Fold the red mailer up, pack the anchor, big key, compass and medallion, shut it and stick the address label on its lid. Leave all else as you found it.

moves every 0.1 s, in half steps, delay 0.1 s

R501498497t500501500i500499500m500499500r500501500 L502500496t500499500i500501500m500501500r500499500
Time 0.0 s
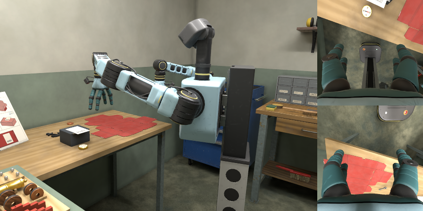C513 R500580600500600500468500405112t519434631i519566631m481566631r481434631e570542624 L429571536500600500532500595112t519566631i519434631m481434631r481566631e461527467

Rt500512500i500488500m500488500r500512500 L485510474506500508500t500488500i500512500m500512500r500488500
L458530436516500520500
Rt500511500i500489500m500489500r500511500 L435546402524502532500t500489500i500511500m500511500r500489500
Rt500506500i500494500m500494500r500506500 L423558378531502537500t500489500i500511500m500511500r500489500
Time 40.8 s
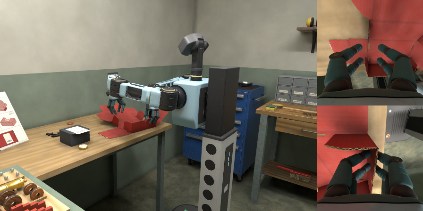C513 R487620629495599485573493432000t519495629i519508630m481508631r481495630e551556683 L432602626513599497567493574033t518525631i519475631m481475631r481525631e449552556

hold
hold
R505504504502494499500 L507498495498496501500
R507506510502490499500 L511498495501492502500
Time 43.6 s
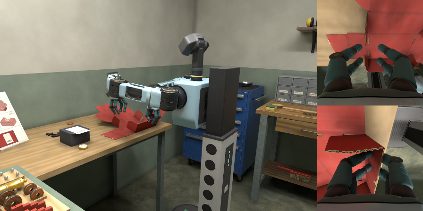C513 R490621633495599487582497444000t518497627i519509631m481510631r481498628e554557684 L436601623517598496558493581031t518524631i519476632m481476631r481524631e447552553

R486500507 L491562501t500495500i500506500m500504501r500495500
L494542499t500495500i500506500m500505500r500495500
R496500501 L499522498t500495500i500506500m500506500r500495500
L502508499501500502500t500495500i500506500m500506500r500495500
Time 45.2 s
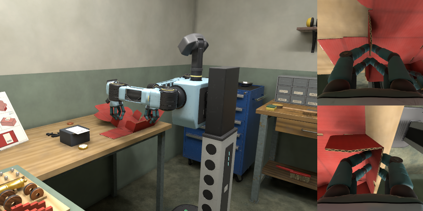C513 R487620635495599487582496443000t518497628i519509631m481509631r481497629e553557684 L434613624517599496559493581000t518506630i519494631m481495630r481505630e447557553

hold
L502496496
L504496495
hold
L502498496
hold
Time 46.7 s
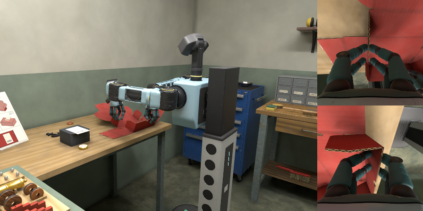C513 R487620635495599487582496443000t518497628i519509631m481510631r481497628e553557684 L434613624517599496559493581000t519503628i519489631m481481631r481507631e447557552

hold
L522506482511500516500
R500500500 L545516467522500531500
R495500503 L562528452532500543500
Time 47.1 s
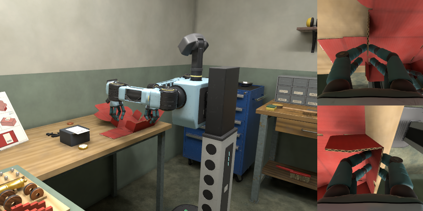C513 R487620635495599487582496443000t518497628i519509631m481510631r481497628e553557684 L435613624515599497559493581000t518502629i519488631m481473632r481507631e446557551

R492500506 L570540450535500544500
R485500510 L565550457533502541500
R482502512 L555552467528502534500
R485502510 L540540480520502522500
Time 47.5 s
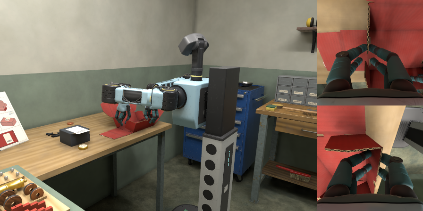C513 R486620636496599487583496444000t518497628i519509631m481510631r481497628e553557683 L443618617490598515560494580000t518502629i519488631m481473632r481507631e442557533

Rt500520487i500465474m500462473
hold
L506502498
hold
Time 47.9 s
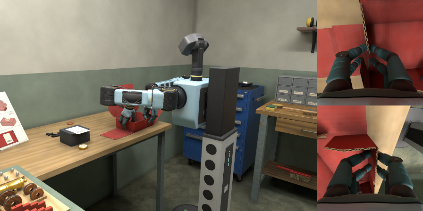C513 R484620637496599487583496444000t518496628i519508630m481510631r481498628e552557683 L448623615480595524562493579000t519502629i519487631m481473632r481507631e442558528

hold
R493504505500504500500
R490504507500506500500
R490504507
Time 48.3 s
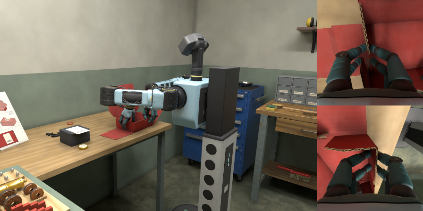C513 R484620637496599486583496444000t518496628i519508630m481510631r481498628e552557683 L448623615481595524562493579000t519502629i519487631m481473632r481507631e442558528

R492504506502506499500i500466476
hold
hold
hold
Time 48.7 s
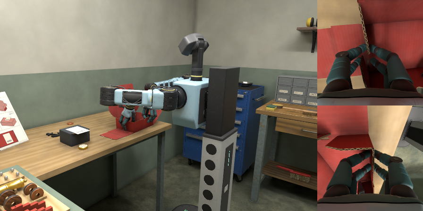C513 R483620638496599486582495443000t518496628i519508630m481510631r481498629e551557683 L448623614481595524561493579000t519502629i519487631m481473632r481507631e442558528

hold
Lt500503500i500513496m500509500r500494496
Rt500522486i500467477 Lt500505500m500515496
Lt499505500m500515496
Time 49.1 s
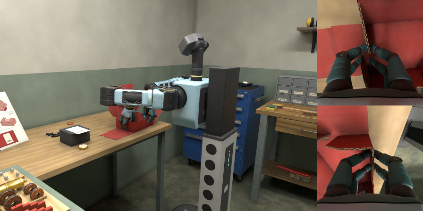C513 R483620638496599486582495443000t518495628i519508630m481510631r481497629e551557683 L448623614481595524561493579000t519505630i519489631m481476632r481505629e442558528

Lt499501499i500510496m500515495
Lt499495498i500509496m500514494
Lm500514494r500497499
Li500509496m500514494r500495498
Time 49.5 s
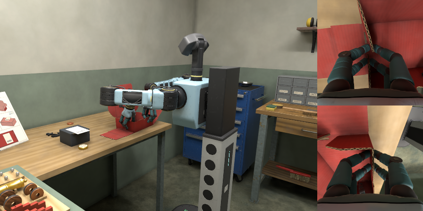C513 R483620638496599486582495443000t518495628i519508630m481510631r481498629e551557683 L448623614481595524561493579000t518509630i519494630m481489628r481504628e442558528

Li500510496m500514493r500492496
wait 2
Rt500512493i500482490m500479489r500518489 L500504500499498503500
Rt500499500i500499500m500499500r500499500 L499508498501496504500
Rt500498500i500502500m500502500r500498500 L501510497502494506500
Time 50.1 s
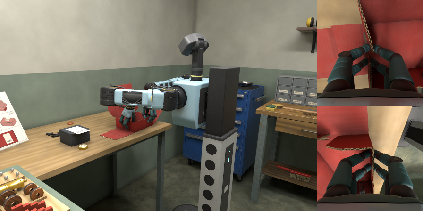C513 R483620638496599486582495442000t518495629i519508630m481510631r481497629e551557683 L448623614480595524561493579000t518509630i519494630m481490628r481505628e442558528

R500504500501502502500t500496500i500504500m500504500r500496500 L501514497503492505500
Rt500489501i500510500m500509500r500487501 L501516497502492503500
R502496499t500473502i500524500m500523499r500472502 L499518496502492503500
R502478499t500477502m500520500 L499516496501494504500r500494497
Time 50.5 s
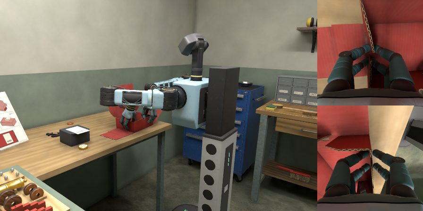C513 R483620638496599487581496442012t518487629i519515631m481517632r481489630e551557683 L448624614476594525558493581000t518510630i519495629m481491627r481505628e442559528

R500458500i500515500r500482501 L499516496i500508497r500490496
R501432504m500505499 L498512497499496503500r500488494
R500414514498500501500 Lt500493497m500511495
R501414540495498503500t500499500 Lr500487493
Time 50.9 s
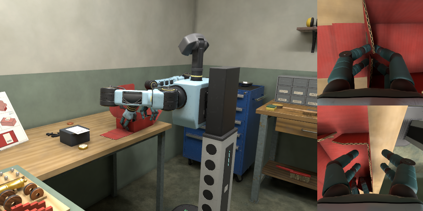C513 R483613638495599487581496442050t518467631i519533631m481534631r481467631e552555683 L448625614474593525557493582000t518510630i519495629m481492627r481506629e442559528

R502426569493498507500 Lr500486492
R502448605490496510500
R503464634486496512500
R504478653486494515500
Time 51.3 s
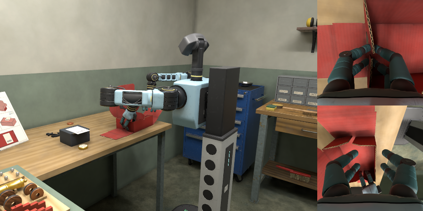C513 R483602649492598483582497443051t518467631i519534631m481534631r481467631e558552685 L448625614473593525556493582000t518510630i519495629m481492627r481506628e442559528

R505484659484494516500
R512496659483494517500
R522506652481496518500
R539528645476498519500
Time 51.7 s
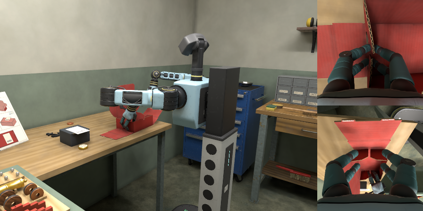C513 R484600674484595473584498446051t518466631i519534631m481534631r481467631e568555688 L448625614473593525556494582000t518510630i519495629m481492627r481506628e442559528

R553548633475500520500
R553568609472500519500
R543580577474500518500e528538502
R517590527479500515500e512538499
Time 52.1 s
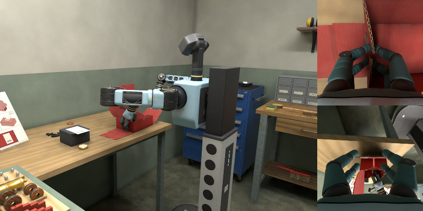C513 R492607694475588459585500447051t518466631i519534631m481534631r481467631e576561689 L448625614473593525556494582000t518510630i519495629m481492627r481506628e442559528

R490592482486502512500e503534498
R466578441494502509500
R452556419502504506500
R445532407509506506500
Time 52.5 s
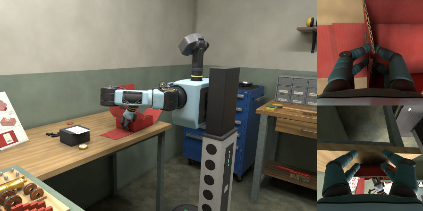C513 R490621692469582452584501446051t518466631i519534631m481534631r481467631e578566689 L448625614473593525556494583000t518510630i519495629m481492627r481506628e442559528

R445510402517510507500
R450484406528518520500
R460460414537526535500
R469448424545520554500
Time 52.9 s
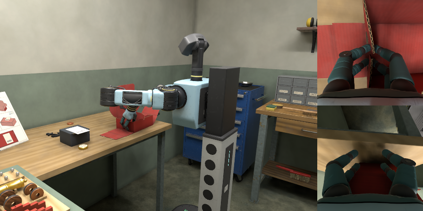C513 R481623678462585463580511442051t518466631i519534631m481534631r481467631e577567689 L448625614473593525556494583000t518510630i519495629m481492627r481506628e442559528

R476446429550504562500
R477452438557474558500
R478460447566448547500
R480470458574428534500e496490501
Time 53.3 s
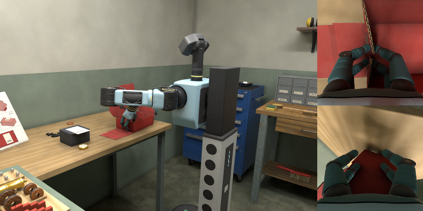C513 R476614668435575487571555456051t518466631i519534631m481534631r481466631e586564689 L448625614473593525556494583000t518510630i519495629m481492627r481506628e442559528

R484478463577416524500e487486502
R489486464579410519500r500499499e482484502 Le498498504
R492492460577404513500 L497510499499500498500
R493498458576402511500
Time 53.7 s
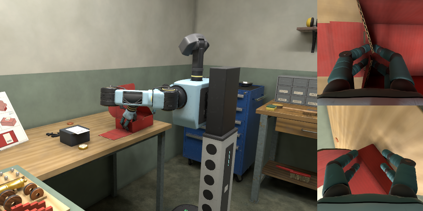C513 R474611663431572488571570509051t518466631i519534631m481534631r481466631e585563689 L448625614473593525556494583000t518510630i519494630m481490627r481504627e442559528

R494502460574400509500 L497508499
R497502463572400509500r500501500
R498502465567406509500r500502501
R499500474549430508500r500503501
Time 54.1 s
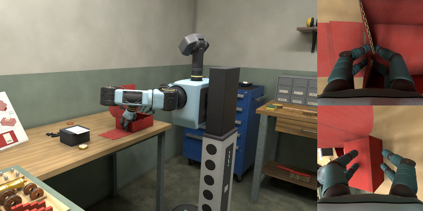C513 R473610656437575481541554574051t518466631i519534631m481534631r481464630e581561689 L448625614474593525556494583000t518510630i519495630m481490627r481504627e442559528

R501502484529460504500
Rr500504500
Rr500504500
Rr500505500
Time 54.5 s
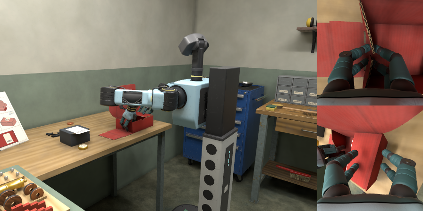C513 R473610654439576479526544586051t518466631i519534631m481534631r481464631e579561689 L448625614474593525556494583000t518510630i519495630m481490627r481504627e442559528

hold
R499504498505504497500t500505500i500495500m500495500r500506500
R497506492513512494500r500505500
R495508489522518490500t500505500i500495500r500505500e459480497
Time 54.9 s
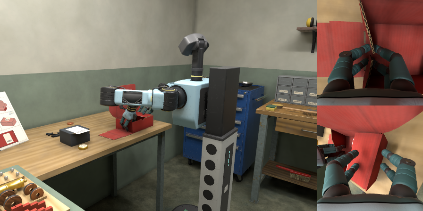C513 R473611654439577482528542586045t518470631i519531631m481531631r481465631e578560689 L448625614474593525556494583000t518510630i519495630m481490627r481504627e442559528

R493510486528522488500t500505500i500495500m500496500r500505500
R490518490530524487500t500505500i500495500m500496500r500505500
R490514492531524488500t500505500i500495500m500496500r500500501
R492512498529522490500t500505500i500500501m500496500r500499500
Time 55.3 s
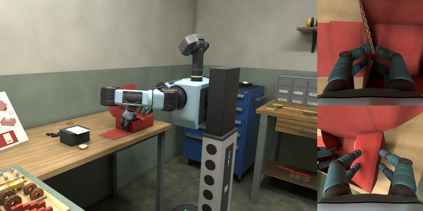C513 R472612652443582497538530588036t518475631i519527631m481528631r481468631e572558689 L448625614474593525556494583000t518510630i519495630m481490627r481504627e442559528

R492514503529520490500t500505500i500501500m500501500
R492516506528518491500t500505500
R491518508526518492500t500505500
R491520511523516494500t500505500r500500501
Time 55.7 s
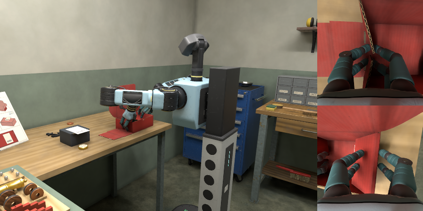C513 R471614653449584517549512587030t518482631i519528631m481528631r481465631e562556687 L448625614474593525556494583000t518510630i519495630m481490627r481504627e442559528

R492522513521516495500t500505500
R494522512517512496500t501505500
R495522511513510498500t501500500i500499500m500499500r500501500
R496524512510506500500t500505498i500491498m500491498r500509498
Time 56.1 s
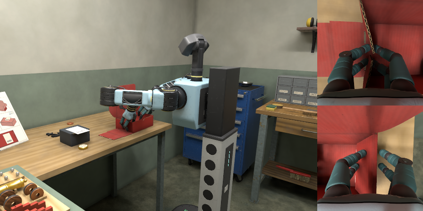C513 R470617655452583528554503584026t519485631i519528631m481528631r481465632e557556685 L448625613474593525556494583000t518510630i519495630m481490627r481504627e442559528

R496526515
R497526514506502501500m500493499
R496522512504502502500t500505499i500494499m500495499r500506499
Rt500506498i500494499m500495499r500506499
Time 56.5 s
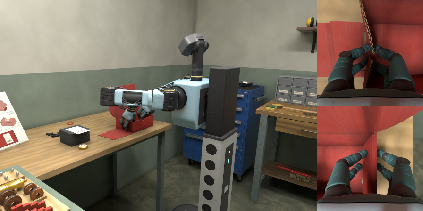C513 R469621656452582532555500583015t518488630i519519629m481519629r481473630e554558684 L448625613474593525556494583000t518510630i519495630m481490627r481504627e442559528

R498508508t500507498i500493498m500494498r500507499
R500502507t500508498i500492498m500493499r500507499
R500498507t500508498i500491498m500493499r500507499
R501494504t500509497i500491497m500492498r500507498
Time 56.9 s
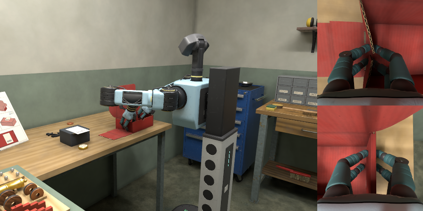C513 R469621657452581533556500583009t518490630i519516629m481516629r481480629e554558684 L448625614474593525556494583000t518510630i519495630m481490627r481504627e442559528

R501490504t500511496i500489497m500490497r500507498
R499488503t500512495i500489496m500490496r500506498
R501488502t500513495i500488496m500489496r500505499
Rt500514494i500487495m500488495r500505499
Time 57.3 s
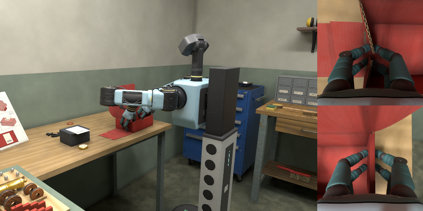C513 R469620657452581533556500583008t518490630i519514629m481514629r481486627e555557684 L448625614474593525556494583000t518510630i519495630m481490627r481504627e442559528

Ri500486494m500487494r500505498
Rt500515493i500486494m500486494r500505498
Ri500486494m500486494r500505498
Rt501515492i500485493m500485493r500505498
Rt501516492i500484492m500484493r500505498
Ri500483491m500483491r500506497
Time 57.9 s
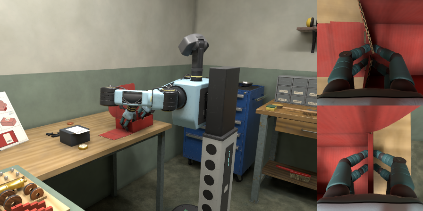C513 R469620658452581533556499583003t519492630i519512629m481512628r481491626e555557684 L448625614474593525556494583000t518510630i519495630m481490627r481504627e442559528

R500498500499502503500
R500498500502502503500t500513494i500488495m500488495r500501500
R500498500503502505500t500510495i500493497m500493497r500496501
R500502500506502508500t500508497i500496499m500496499r500493503
R500506500507502514500t500507497i500498499m500498499r500492502
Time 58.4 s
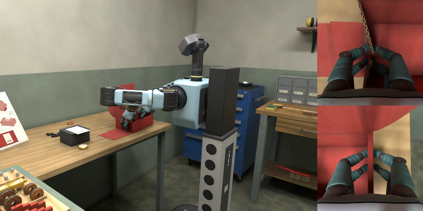C513 R469619658451580534556499583004t518492630i519512629m481513628r481489626e555557684 L448625614474593525556494583000t518510630i519495630m481490627r481504627e442559528

R500510500511502519500t500506498i500499499m500499500r500493502
R500514500512502521500t500505498i500499499m500499500r500495501
R500516500514502520500i500500499m499500500r500496501
R500518500511502516500t501504498i500499500r500496501e492514496
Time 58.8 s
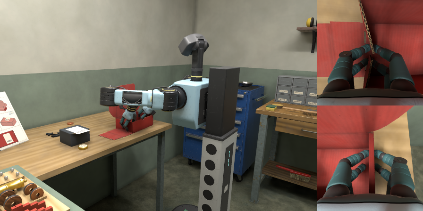C513 R469621658443572540557499582006t518492630i519515629m481515629r481482629e555560685 L448625614474593525556494583000t518510630i519495630m481490627r481504627e442559528

R500518500509500513500i500499500
R502522499t500503499m500499500
R501528502t500504499i500497499m500497499r500500501
R501530502
